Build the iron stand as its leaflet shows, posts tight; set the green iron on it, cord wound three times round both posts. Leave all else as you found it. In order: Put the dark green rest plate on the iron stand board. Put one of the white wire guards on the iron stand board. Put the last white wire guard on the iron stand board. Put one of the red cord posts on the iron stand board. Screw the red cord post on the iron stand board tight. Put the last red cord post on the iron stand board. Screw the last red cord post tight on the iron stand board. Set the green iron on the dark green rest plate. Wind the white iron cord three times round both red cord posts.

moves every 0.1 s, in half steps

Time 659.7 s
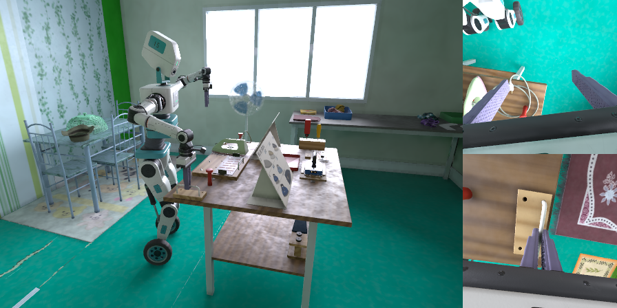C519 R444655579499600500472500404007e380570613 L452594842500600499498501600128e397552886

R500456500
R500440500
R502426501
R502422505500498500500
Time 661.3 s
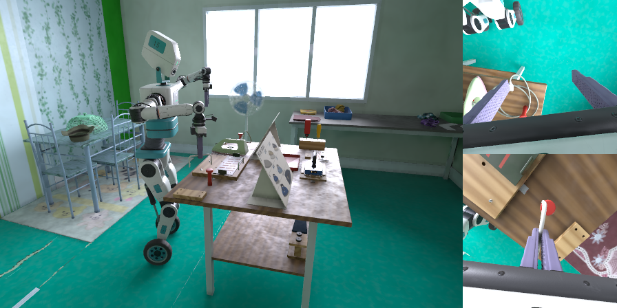C519 R458628620500600500532500405007e384568613 L452594842500600500498500600128e396552886

R527500581500464500500
R527500581500464500500
R527500581502466501500
R527500581502466501500
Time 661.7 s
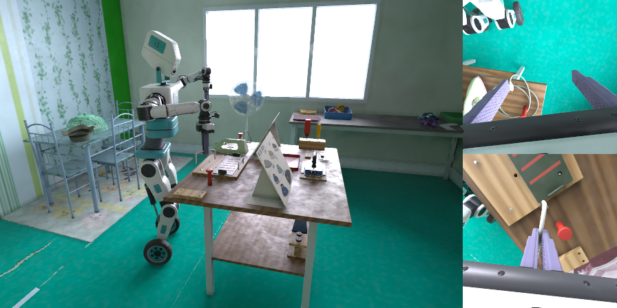C519 R464629638499600500556500417007e393566614 L452594842500600500498500600128e396552886

R528498583501466498500
R528498583501464498500e555484514
R526500583502464501500e558484516
R527500581502466501500e562484522
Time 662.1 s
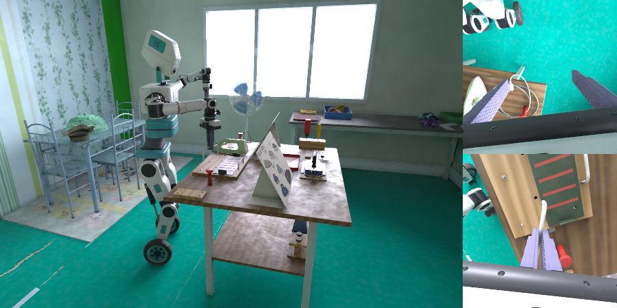C519 R469628654500600499575500433007e406563617 L452594842500600500498500600128e396552886

R527500581500466500500
R528498579500466500500
R527504576503466499500
R524510571503470499500
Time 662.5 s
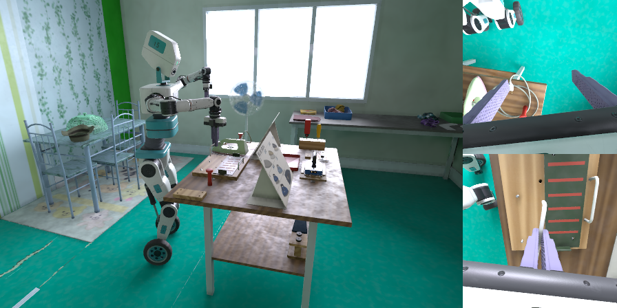C519 R476629674499600500591500458007e421561623 L452594842500600500498500600128e396552886

R519530558500476500500
R516554546500480500500
R509568525501488498500
R502570510
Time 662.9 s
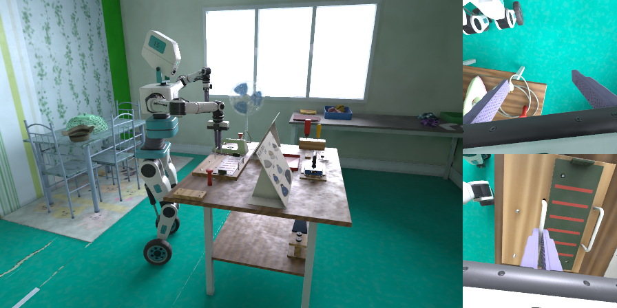C519 R479639684499600499596500472007e430564629 L452594842500600500498500600128e396552886

R499554502
R500534500e500508500
R500516500e500500500
Re500500500
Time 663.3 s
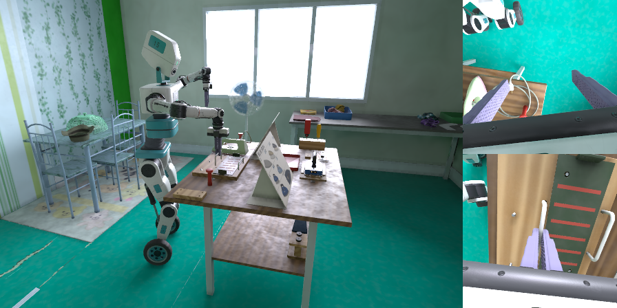C519 R479648684500600500596500472007e430567629 L452594842500600499498501600128e396552886

hold
hold
R503506497
R504514495500502500500
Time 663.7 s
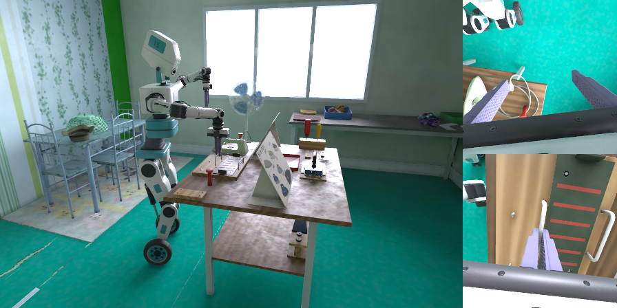C519 R480649684500600500596500472007e430567629 L452594842500600499498501600128e396552886

R502518496
R500518500
R500518500
R500518500
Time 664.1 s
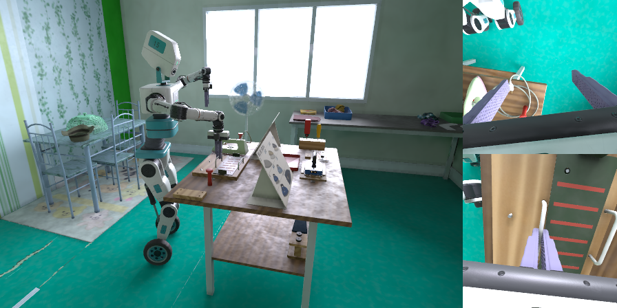C519 R480653683500600500596500471007e430569629 L452594842500600499498501600128e396552886

R500518500
R500514500
R499508502
hold
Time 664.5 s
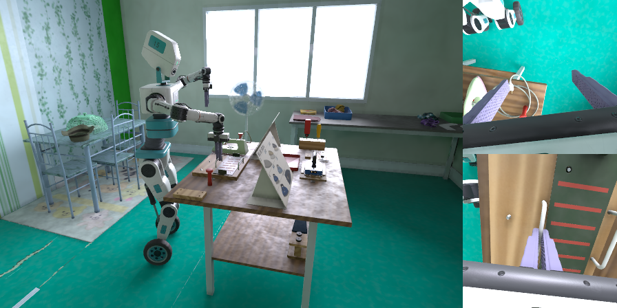C519 R480656684500600500596500471007e431570630 L452594842500600499498501600128e396552886

hold
R500500500502500501525
hold
hold
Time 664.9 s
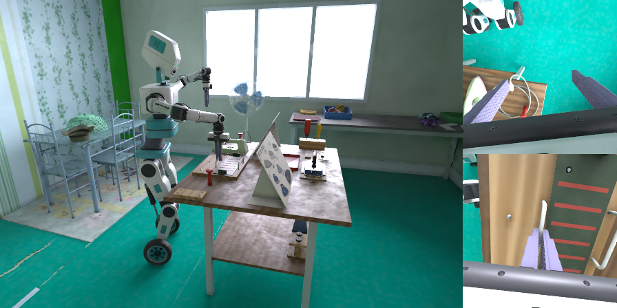C519 R480656684500600500596500471007e431570630 L452594842500600499498501600128e396552886

R500500500500500500500
hold
hold
R500498500
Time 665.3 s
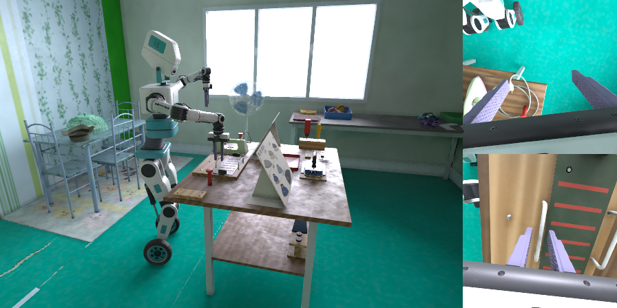C519 R480656684500600500596500472032e431570630 L452594842500600499498501600128e396552886

R500488500
R500474500
R500450500
R499430497
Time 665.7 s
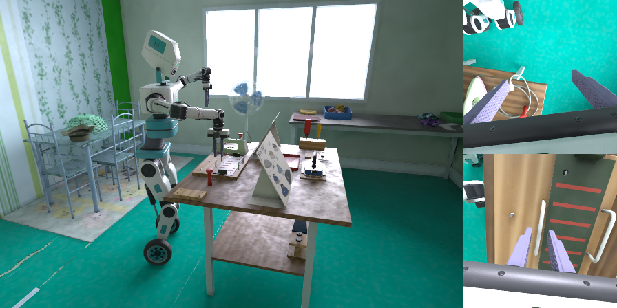C519 R480648684500600500596500472032e430568629 L452594842500600499498501600128e396552886

R499422493500498500500e490468494
R497426486500494500533e488470493
R493440469499482502500e479480487
R492458447499472502500e463488476
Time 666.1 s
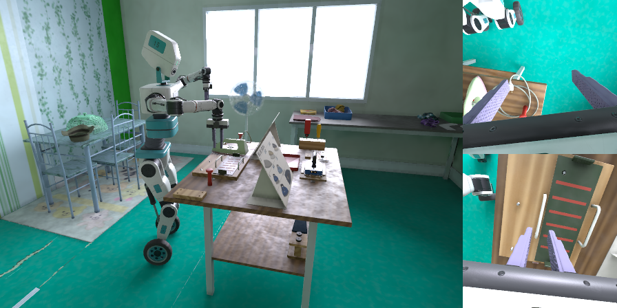C519 R479633678500600500598500481032e426562626 L452594842500600499498501600128e396552886

R489478428500464500500
R487494418500458500500
R484500404499452502500
R483502395499446502500
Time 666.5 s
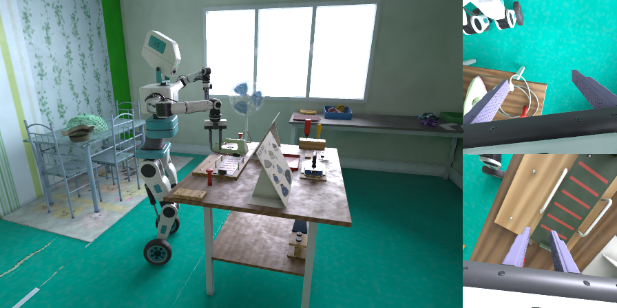C519 R476631659500600500599500515051e414563620 L452594842500600499498501600128e396552886

R482502393500444500500
R482502393500444500500
R482502393498444499500
R483502395498444499500
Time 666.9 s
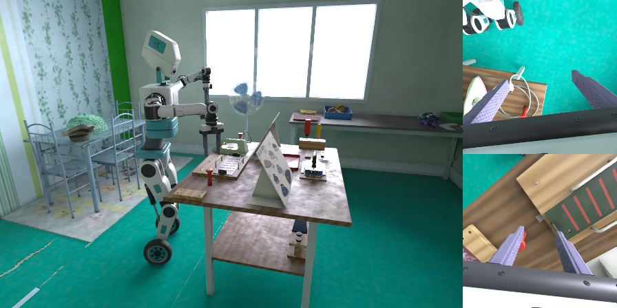C519 R472632638500600501587499550065e400566615 L452594842500600499498501600128e396552886

R484500404498450499500
R487500418499456502500
R490502442499468502500
R495502465498482499500
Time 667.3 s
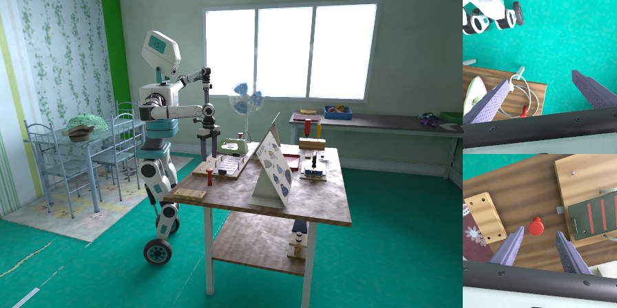C519 R469632620499600501565499576065e395567614 L452594842500600499498501600128e396552886

R498500484498492499500
hold
hold
R502512501
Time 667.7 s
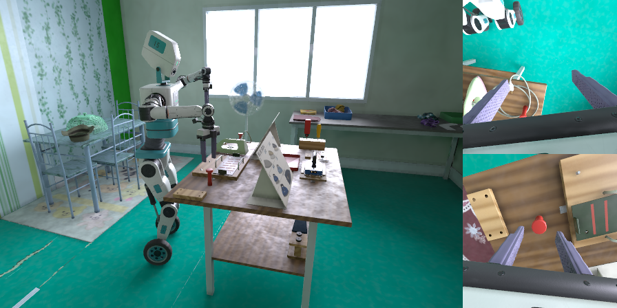C519 R469632618500600501563500577065e394567614 L452594842500600499498501600128e396552886

R501528498
R502546496
R502560496
R501560498
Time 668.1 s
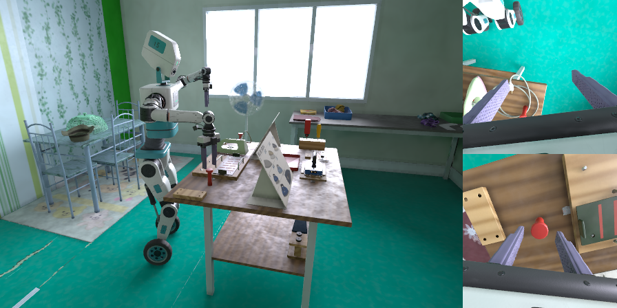C519 R469641618499600501563500577065e395568614 L452594842500600499498501600128e396552886

R501552498
R501542498
R502532501
R502516501
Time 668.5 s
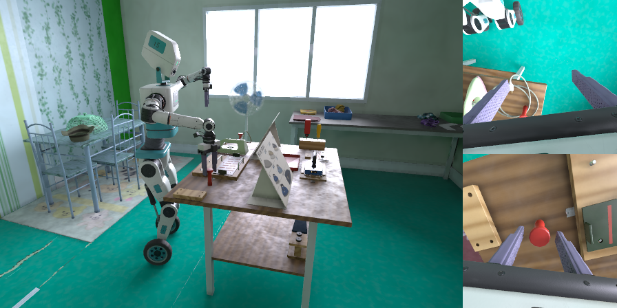C519 R469651618499600501563500577065e396569614 L452594842500600499498501600128e396552886

R500504500
hold
R500500500500500500460
R500500500500500500460
R500500500500500500460
hold
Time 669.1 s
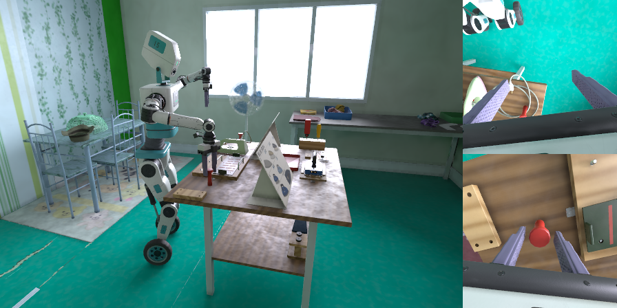C519 R470652618500600501563500577048e396569614 L452594842500600499498501600128e396552886

R500500500500500500460
R500500500500500500490
R500498500500500500490
R500486500500500500490
R500468500
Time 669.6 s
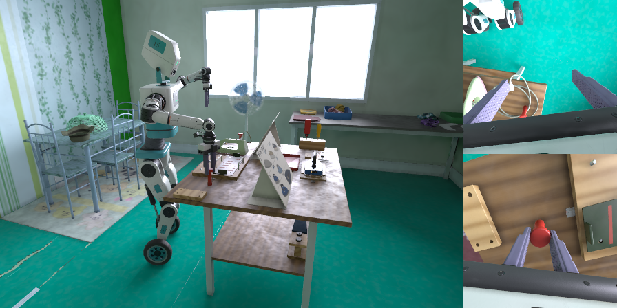C519 R470650617500600501563500577038e396569614 L452594842500600499498501600128e396552886

R499442502
R499422502
R498416506
R494424515
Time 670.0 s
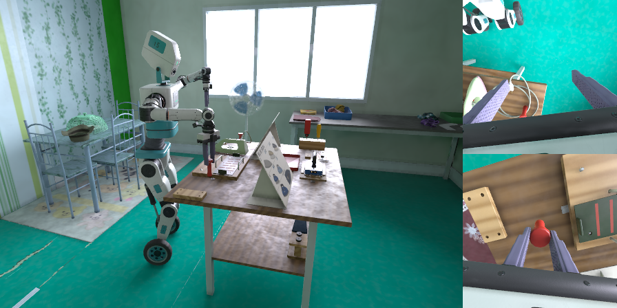C519 R469637618500600501563500577038e394567614 L452594842500600499498501600128e396552886

R486442533
R479462554
R473482573
R467498584500500500500
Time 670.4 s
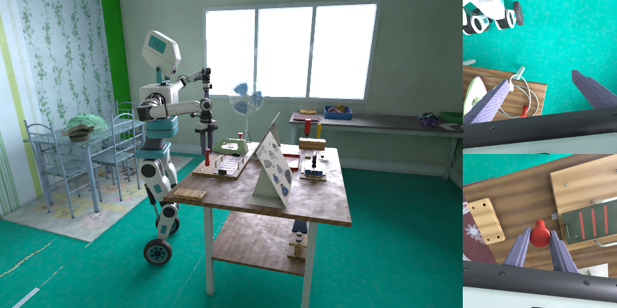C519 R465626629500600500563500577038e392567613 L452594842500600500498501600128e396552886

R464504591
R462506595
R465512587
R473520575
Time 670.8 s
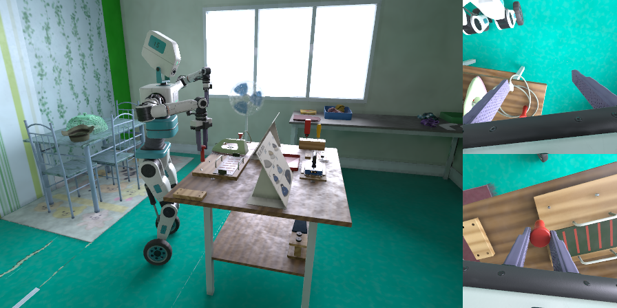C519 R457627649500600499564500577038e391567613 L452594842500600499498501600128e396552886

R481540555
R488558534500500500500
R494552515
R498536506
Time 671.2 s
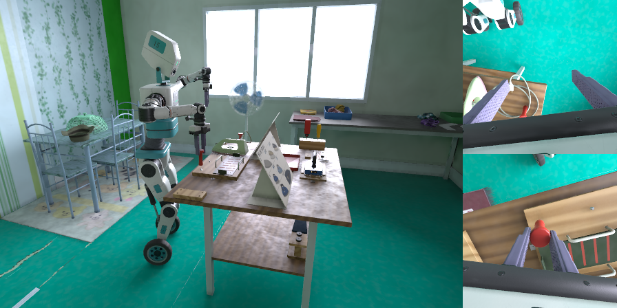C519 R454636657500600499564501577038e393568614 L452594842500600500498500600128e396552886

R499518502
hold
hold
R500506500
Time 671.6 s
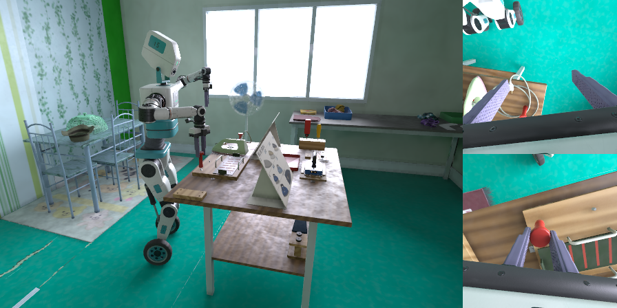C519 R454640657500600499564500577038e393568614 L452594842500600499498501600128e396552886

R502512501
R502514501
R500514500
R500512500
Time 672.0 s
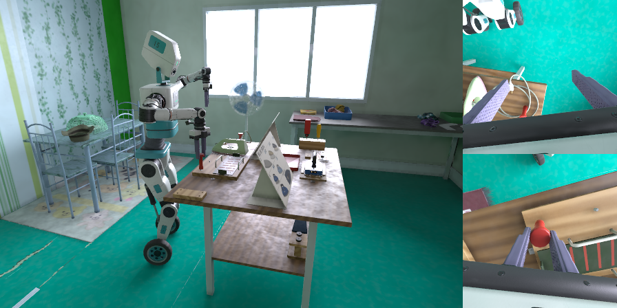C519 R454643658500600499563500577038e394568614 L452594842500600499498501600128e396552886

R500510500
hold
hold
hold
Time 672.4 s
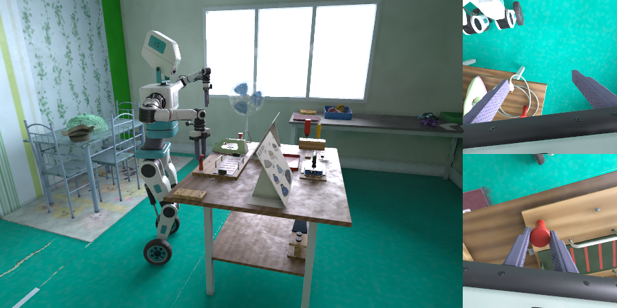C519 R454644657500600499564500577038e394569614 L452594842500600499498501600128e396552886

hold
R499500502500546500500
R499500502500592500500
R499500502500606500500
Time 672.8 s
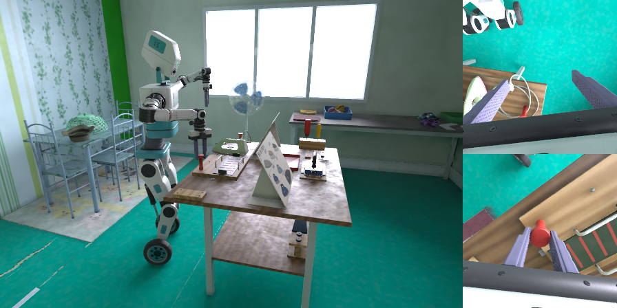C519 R454644657500600499586500552038e394569614 L452594842500600499498501600128e396552886

R501500503501608498500
R501500503501610498500
R501500503501610498500
R503500503501610498500
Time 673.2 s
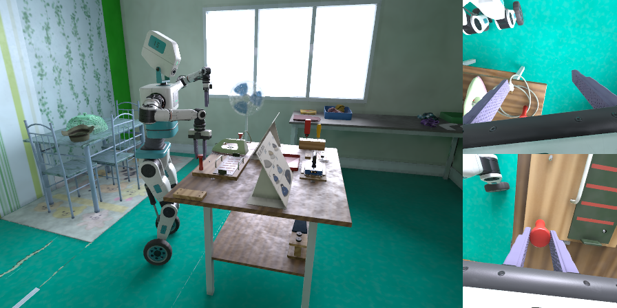C519 R454644657499600499593500463038e394569614 L452594842500600500498500600128e396552886

R503500503501610498500
R503500503501608498500
R504500502499608497500
R504500502499610497500
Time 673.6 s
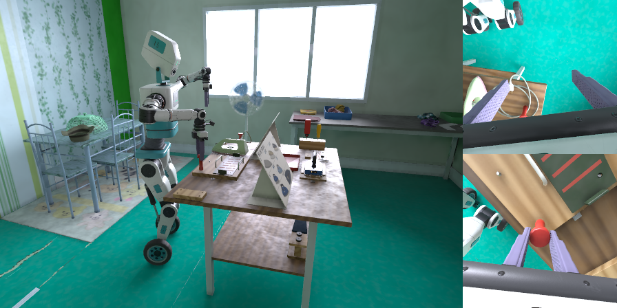C519 R453644657499600500536500407038e394569614 L452594842500600499498501600128e396552886

R504500502499610497500
R504500500499610497500
R504500500497610497500
R504500500497610497500
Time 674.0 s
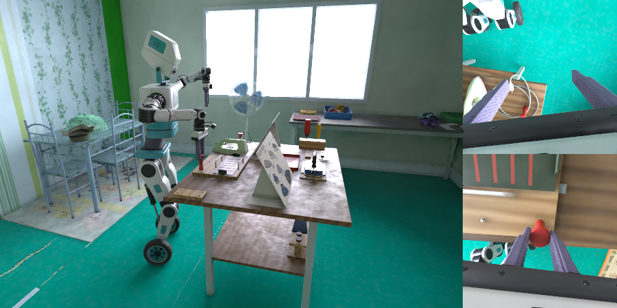C519 R454644658500600500455500411038e393569614 L452594842500600499498501600128e396552886

R504500500498610499500
R505500498498610499500
R503500497498610499500
R503500497498610499500
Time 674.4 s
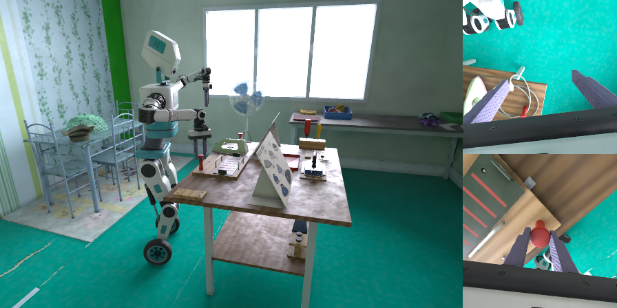C519 R454644658500600500404500473038e393569614 L452594842500600499498501600128e396552886

R503500497498610499500e504494500
R503500497498608499500
R502500496498600499513
R501500498500564500500
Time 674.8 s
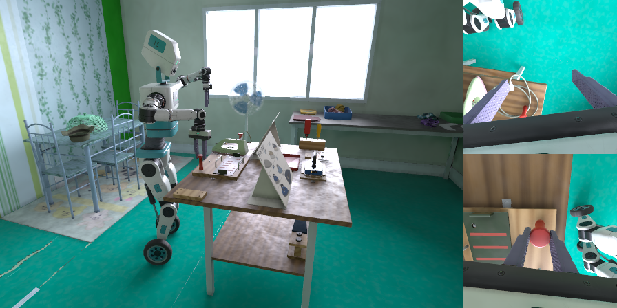C519 R454645658500600500411500546038e394569614 L452594842500600499498501600128e396552886

hold
hold
hold
hold
R500500500500494500500
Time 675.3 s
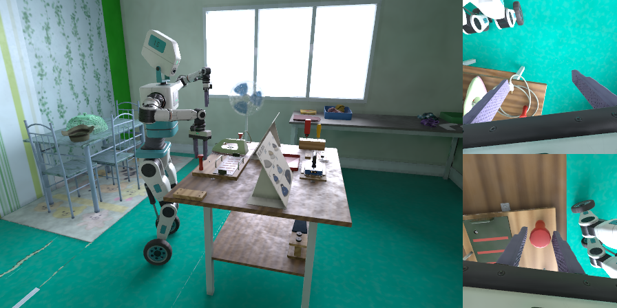C519 R454644658500600500413500550051e394569614 L452594842500600499498501600128e396552886

R500500500500456500500
R500500500500416500500
R500500500499398502500
R500500500499396502500
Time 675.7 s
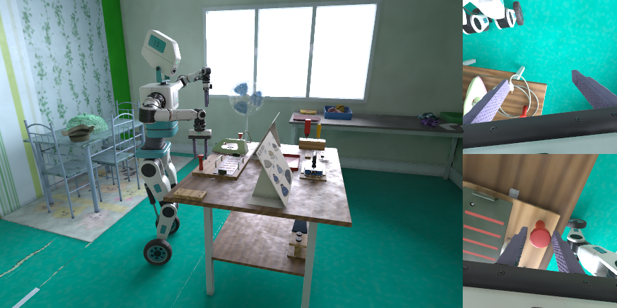C519 R454644658500600500400500499051e394569614 L452594842500600499498501600128e396552886

R500500500500396500500
R500500500500396500500
R500500500500396500500
R500500500500394500500
